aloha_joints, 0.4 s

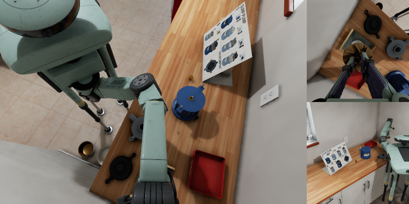R joints -44 122 74 66 65 115 74, 752 42 246, 0 1 -100, -96 28 0, 16. Torso joints 619. Base. Camera 698 66 798, -34 23 -91, 51 86 2
[-0.771, 2.130, 1.294, 1.154, 1.130, 2.012, 1.295, 0.14, 0.619, 0.000, 0.000, 0.000]

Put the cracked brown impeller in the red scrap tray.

[-0.771, 2.125, 1.301, 1.123, 1.145, 2.017, 1.331, 0.08, 0.619, 0.000, 0.000, 0.000]
